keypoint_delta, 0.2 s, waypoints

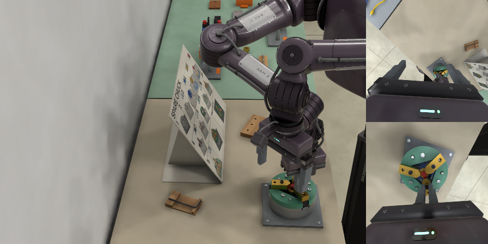R 275 1050 1052, 0 100 0, 96 0 27, 8. L 175 794 839, 0 100 0, -63 0 78, 110. Base. Camera 1161, -3 61 79, 100 5 0

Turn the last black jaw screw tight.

R500500500490500516509501481 L500500500 B500500500
